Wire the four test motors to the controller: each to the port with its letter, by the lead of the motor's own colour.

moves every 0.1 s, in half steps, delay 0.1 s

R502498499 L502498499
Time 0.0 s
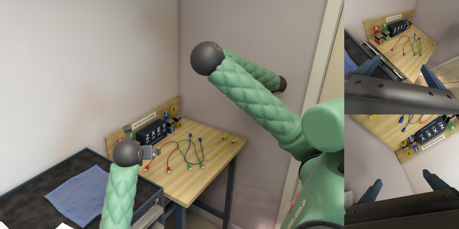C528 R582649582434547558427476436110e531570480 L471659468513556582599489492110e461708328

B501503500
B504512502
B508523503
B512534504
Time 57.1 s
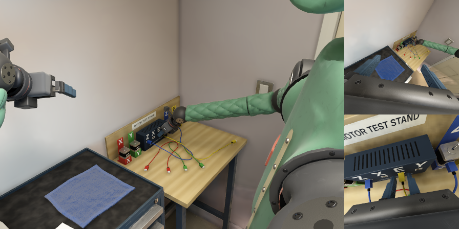C528 R481710584449577539560500580029e620627515 L422573410508557582599489498110e421623268

R516474488498508501500
R526466481496514500500
R540460476495522498500
R551462473494528496500
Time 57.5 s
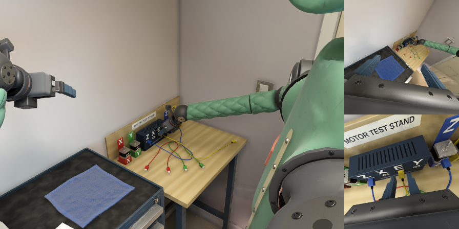C528 R484706582451577540564501577029e624624515 L422574410508557582599489498110e421623268

R562472476492534497500e528486498
R570482484493538499500
R574492493493538499500
R579498497493538499500
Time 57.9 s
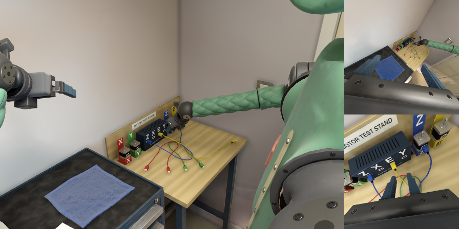C528 R496700578462580546581504559029e633618515 L423573410508556582599489498110e421624268

R580500501496538500500
R580502499497538499500
R580502499497538499500e521514483
R581500498497540499500e522508485
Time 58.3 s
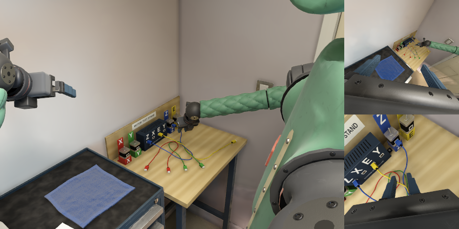C528 R512701578476582552594506534029e641617512 L422573410508557582599489498110e421624268

R578498500497538499500e519514484
R580500501496538497500e519522480
R580502499496538497500e516524479
R580502499499540498500e515522480
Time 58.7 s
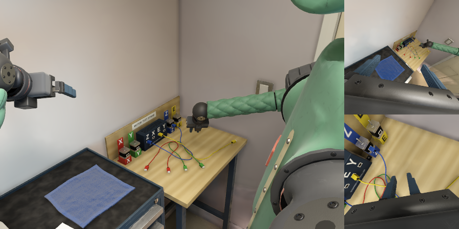C528 R532702578494584554600505502029e650619506 L422573410508556582599489498110e421623268

R579502497501540497500e514520482
R579500497500538496500
R580500499502538495500
R578500500502538495500
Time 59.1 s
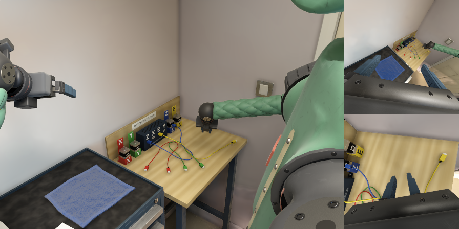C528 R546703578509584553597504477029e654622502 L422574410508557582599489498110e421624268

R578500500504538494500e505518487
R580500499504538494500e505516487
R578500500505538493500e503516488
R575502499507536492500e501518488
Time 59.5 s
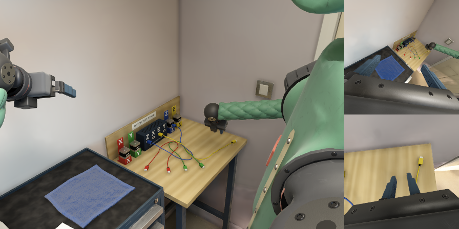C528 R563704579527582550587501451029e658626497 L422573410508557582599489498110e421624268

R571500499507534492500e500516491
R559498498506528495500e497512495
R541498498506520495500
R528498498505512496500
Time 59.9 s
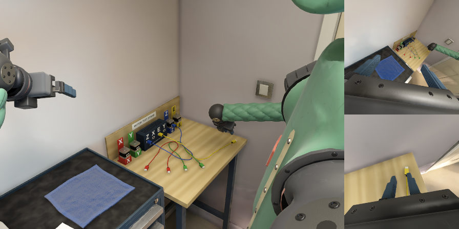C528 R577705579543579545573500431029e661629494 L422573410508557582599489498110e421624268

R513496498
R505496497
hold
hold
R504506498500502500500
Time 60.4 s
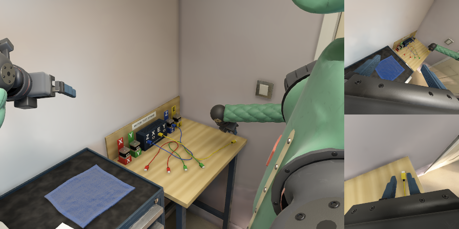C528 R581705579547577544569500427029e661629493 L422573410508557582599489498110e421624268

R505516502500506500500
R510532506500508500500
R511544508500510500500
R512550507500510500500e470528501
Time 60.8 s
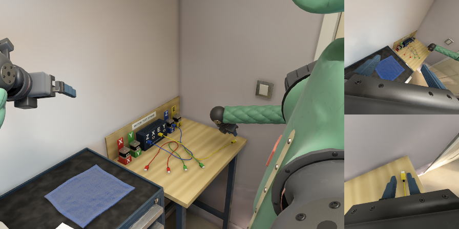C528 R582709580548577542566500425029e659632493 L422573410508557582599489498110e421624268

R512546505501508502500e472524502
R508536503
R504524500500502500500
R502512499
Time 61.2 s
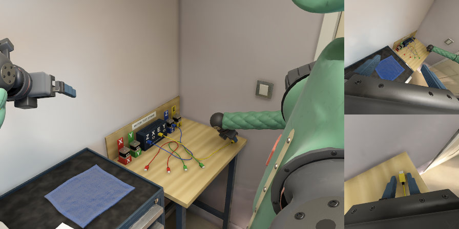C528 R584720582550577539561500421029e656636492 L422574410508557582599489498110e421624268

R501504497
R503500496
hold
R502496499502500499471
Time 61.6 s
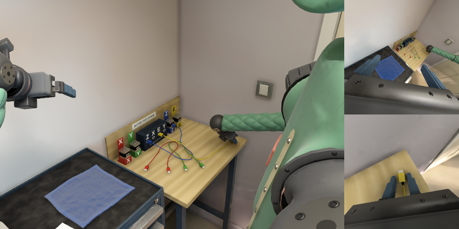C528 R584722582551577539561499421029e655638492 L422573410508557582599489498110e421624268

R501496497
hold
hold
hold
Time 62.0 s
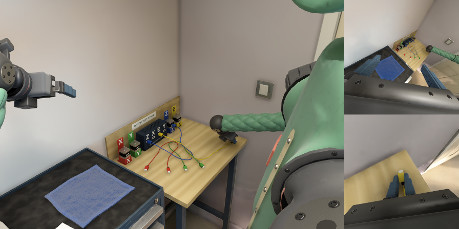C528 R584722582551577539561500421015e655638492 L422573410508557582599489498110e421624268

hold
R502492499
R500484500499498503500
R496472500497494504500
R490462503497486504500
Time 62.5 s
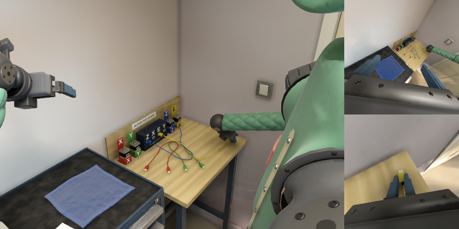C528 R584720582550577539562500422015e655637492 L422573410508557582599489498110e421624268

R483450506496478506500e512464516
R478444511495472507500
R469446515494466510500
R460456519495462509500
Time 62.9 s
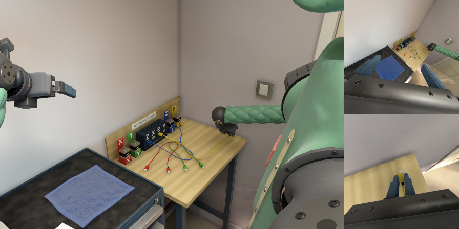C528 R580711584539581544575500434015e660630493 L422573410508556582599489498110e421623268

R454464525497462508500
R451474526496462506500e487470528
R447478528498460505500e484470530
R444478527499460507500e481472529
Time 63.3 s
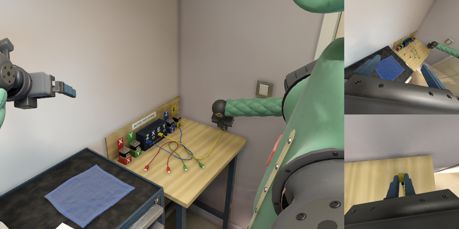C528 R568704591519584551592503461015e661622498 L422574410508557582599489498110e421624268

R446480526501462506500e480476528
R446478526502460504500e476474529
R446480526502460504500e473476531
R445482529502460504500e468470535
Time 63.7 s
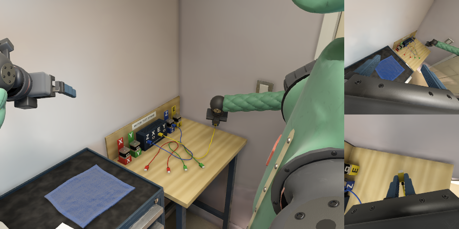C528 R556700598501584554599506489015e658616503 L422573410508557582599489498110e421623268

R445492529504460503500e465470537
R445494529503460501500
R444502527503462501500
R444506527504462500500
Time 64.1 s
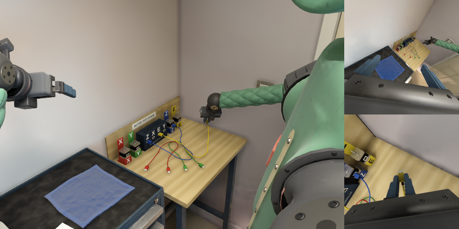C528 R543700604484583553598507519015e652610510 L422573410508557582599489498110e421624268

R446508526504462500500
R448506525504460500500
R448506525504460500500
R446506526507460501500
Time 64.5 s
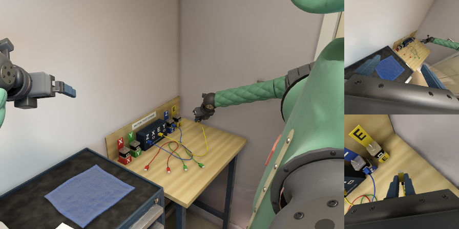C528 R533703610471582550590506543015e645606515 L422573410508557582599489498110e421624268

R449506527507462501500
R454512525507462501500
R460516522507464501500
R463518520507466501500
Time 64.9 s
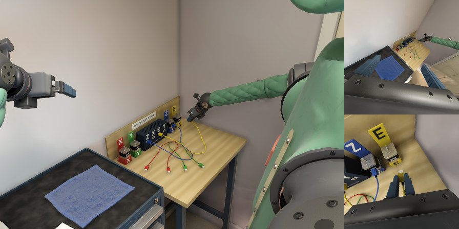C528 R521707617456579543572503569015e633609519 L422574410508557582599489498110e421624268

R469514518507472501500
R476510514507480501500
R486504509505488502500
R495498503
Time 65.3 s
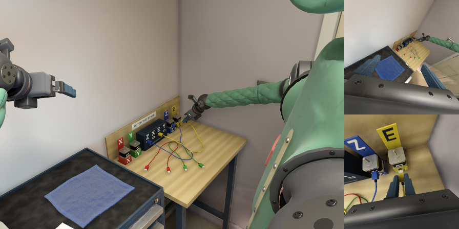C528 R515710621449577538560500580015e627618518 L422574410508557582599489498110e421624268

hold
R501494497
hold
hold
R503496501
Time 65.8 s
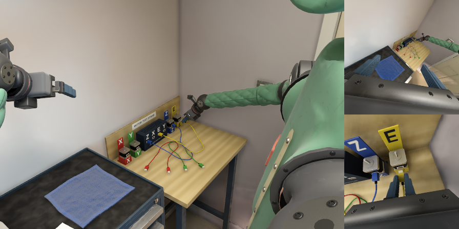C528 R514710622448577538560500580015e626618517 L422573410508557582599489498110e421624268

R499496503499500498500
R497496504
R493496504
R491494504503500501500
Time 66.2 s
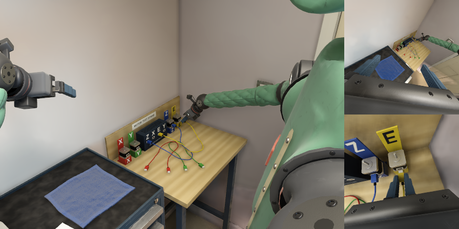C528 R513711623449577538560501580015e624620517 L422573410508557582599489498110e421624268

R492494506
R491496509504500503500
R487498511
R487498511503502505500
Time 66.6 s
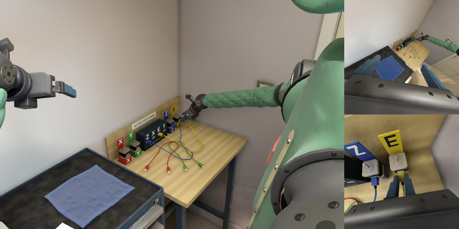C528 R511711624448576538559500580015e622622517 L423573410508556582599489498110e421624268

R489498510
hold
hold
R493498508504502503500
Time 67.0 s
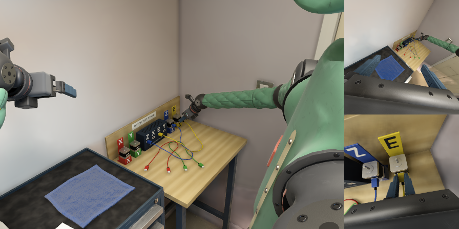C528 R511711624447576538559501581015e621623517 L423573410508556582599489498110e421624269

hold
hold
hold
R494496505503502501500
R499496503
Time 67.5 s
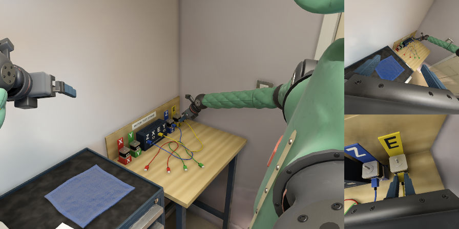C528 R511711624448576538559500581015e621623517 L423573410508557582599489498110e421624269

R502496499500502500500
R504496498
R503496496
R503496496500500500500
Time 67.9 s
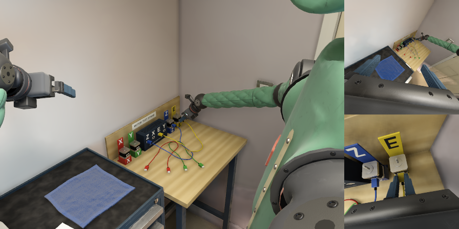C528 R511710624448577538560500580015e621622517 L422574410508557582599489498110e421624268

hold
hold
R503496496500502500514
hold
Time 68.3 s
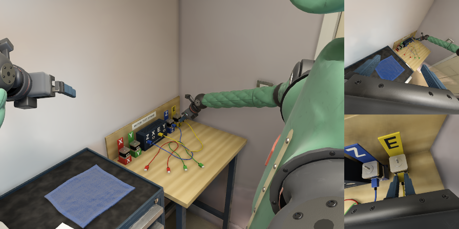C528 R511710624448577538560500580015e621622517 L422573410508557582599489498110e421624268

hold
hold
hold
hold
hold
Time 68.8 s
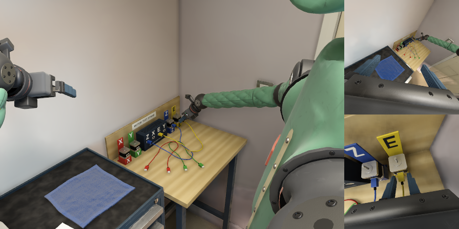C528 R511711624449577538560500580029e622622517 L422573410508557582599489498110e421624268

hold
R505488496
R508482494502498499500
R519472489505492496500
R526464481505488493500e518464509
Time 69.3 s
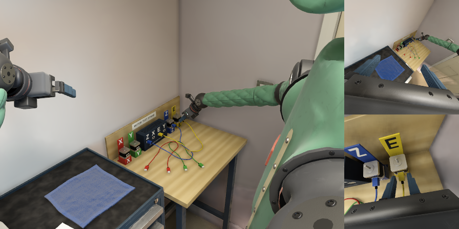C528 R513708623449577538558498581029e625618518 L422574410508557582599489498110e421624268

R529458468511482490500
R528458457514476487500
R514466446514470484500
R496474442514468484500
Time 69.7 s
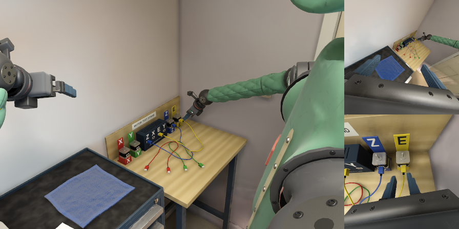C528 R517702617450578537546488588029e631605521 L423573410508557582599489498110e421624268

R479484434514468484500
R469488433512466483500
R465492433512466483500
R462490432510466484500
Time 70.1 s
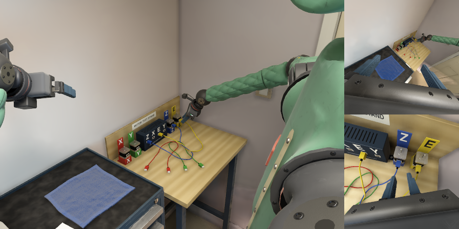C528 R510699602451581532517473595029e632594523 L422574410508557582599489498110e421624268

R463490429507466483500
R464490431507466483500
R463490429506464484500
R464490431504464485500
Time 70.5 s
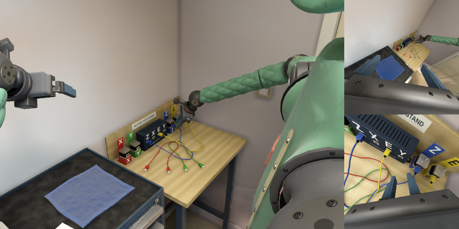C528 R502698587454586524489468594029e630595524 L422573410508557582599489498110e421624268

R462492432501464484500
R463494433499464485500
R462492432496464487500
R464492431494464487500
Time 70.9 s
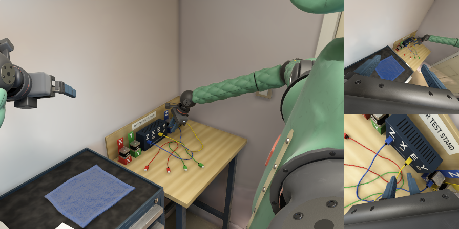C528 R494698575459590514464470588029e628599524 L422574410508557582599489498110e421624268

R464494431494464487500
R462498432492464488500
R463502433490466489500
R462508432488464490500
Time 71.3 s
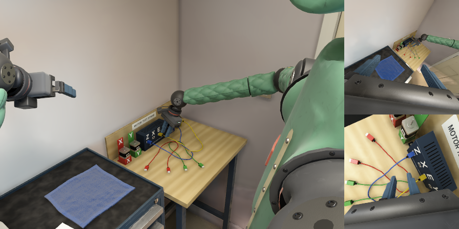C528 R486698561465594498439479576029e622607523 L422573410508557582599489498110e421623268

R463508433488464493500
R464510435486464494500
R463510433484464494500
R465512433482466495500
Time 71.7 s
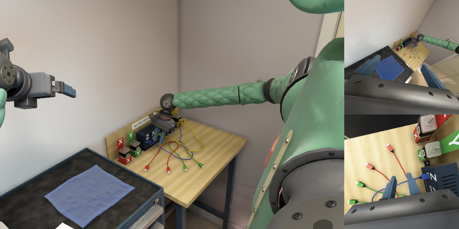C528 R476701545475594478418491556029e609621521 L422574410508557582599489498110e421623268

R465512433481466498500
R463510433481466498500
R467508441482470500500
R473506449485476501500
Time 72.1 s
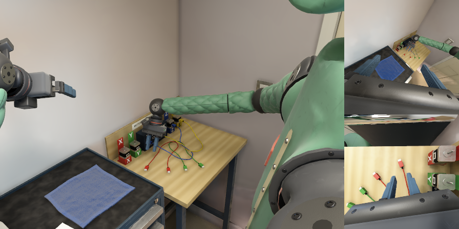C528 R469704533483591462407498537029e600628518 L422573410508557582599489498110e421623268

R482504464489484501500
R490502474494488501500
R497498488
hold
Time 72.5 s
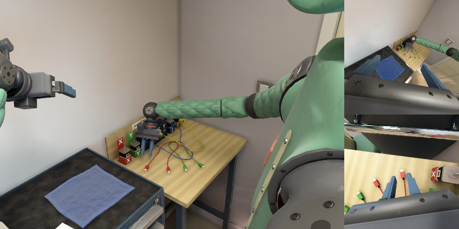C528 R466705526488588454403500526029e593633516 L422574410508557582599489498110e421623268

hold
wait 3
R502498499
hold
hold
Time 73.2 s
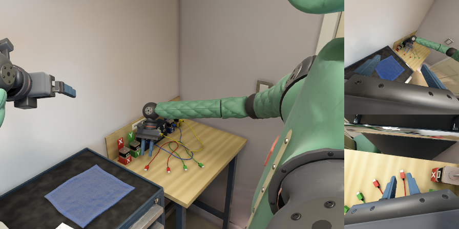C528 R465705526487588454403500526029e593634516 L422574410508557582599489498110e421623268

R501496497
hold
R501500497
R502510495
R501524493
R500540491
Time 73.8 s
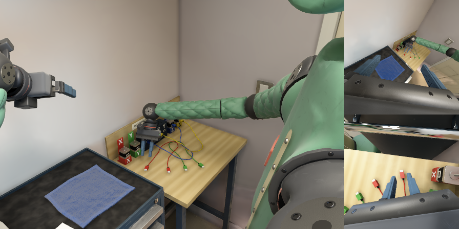C528 R465708526487588454403500526029e592635515 L422573410508557582599489498110e421623268

R502548490
R503548492500502500500
R501538493
R502528495
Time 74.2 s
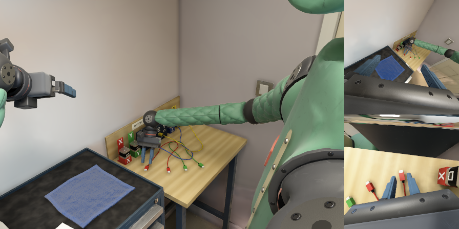C528 R465718525487588454404500527029e590640512 L422574410508557582599489498110e421623268

R503518496
R501510497
hold
hold
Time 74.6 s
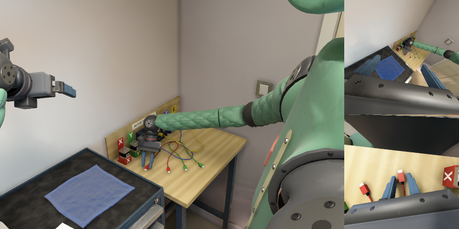C528 R465722524487588454404500527029e590641511 L422573410508557582599489498110e421623268

R502496499500500500471
hold
hold
hold
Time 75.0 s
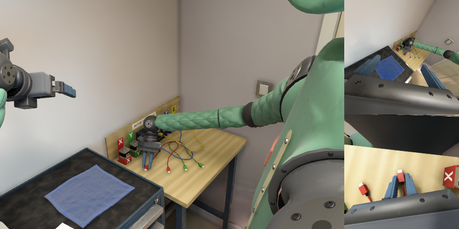C528 R465722525487588453404500527015e589641511 L422573410508557582599489498110e421623268

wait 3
R503492496
R504486498502502499500
R503478501504506500500
R503472501508510498500
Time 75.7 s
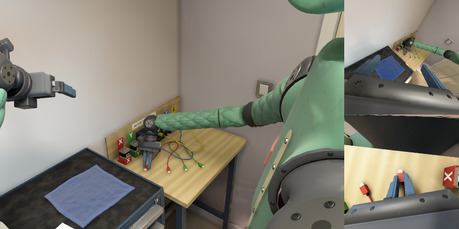C528 R465721525487588454404500527015e590641512 L422574410508557582599489498110e421623268

R504464503513518498500
R505460506514526497500
R506458508515530499500e520474515
R507460510515532499500
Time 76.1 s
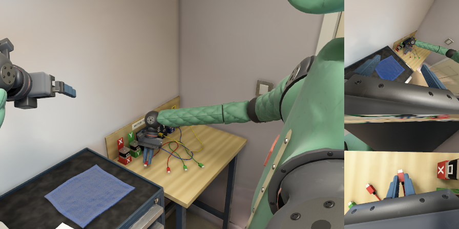C528 R466714526482592465409499542015e598634515 L422573410508557582599489498110e421623268

R507460510516534501500
R506460508516534501500
R507460510514534502500
R508464512513534505500
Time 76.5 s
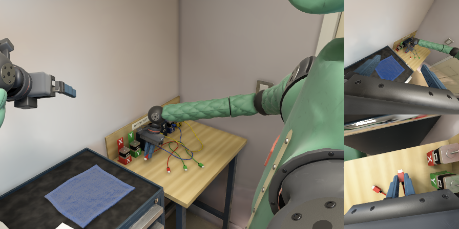C528 R467707528476595480421493560015e603629518 L422573410508557582599489498110e421623268

R511468519512534505500
R516474523512534505500
R518480533510536506500
R521488539508536507500
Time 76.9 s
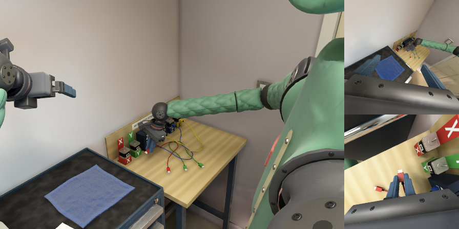C528 R469701532469595495439484577015e610623519 L422573410508557582599489498110e421623268

R523490542506536508500
R523492542506536508500
R523494542504536509500
R523496542503536510500
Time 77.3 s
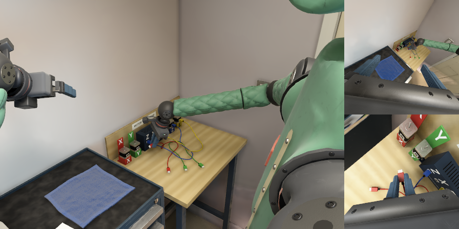C528 R473700542465593509463477590015e616619520 L422573410508557582599489498110e421623268

R523500542501536511500
R522504540499536512500
R522508540496536511500
R522512540495536509500
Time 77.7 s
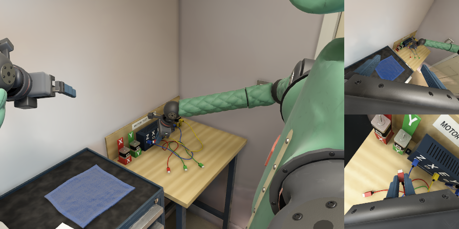C528 R478700551461590519490475596015e621618519 L422573410508557582599489498110e421623268

R522512540494536510500
R521512539492534511500
R518512538492534511500
R513514536492534511500
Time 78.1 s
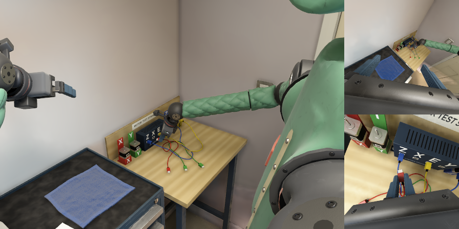C528 R482703560460588525517481597015e623621517 L422573410508557582599489498110e421623268

R503514530489534510500
R494514523487534511500
R485514519489534510500
R481516516490530507500
